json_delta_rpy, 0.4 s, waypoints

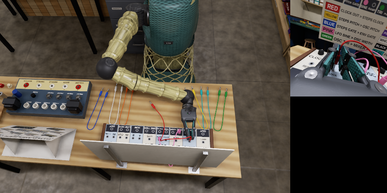R 836 142 957, 100 9 -3, 9 -100 -1, 12. Base. Camera 1233 19 2160, -46 -10 -88, -8 99 -7

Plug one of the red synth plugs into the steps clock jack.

{"arm": {"position": {"x": 0.0, "y": 0.0, "z": -10.0}, "grip": 0.00}}
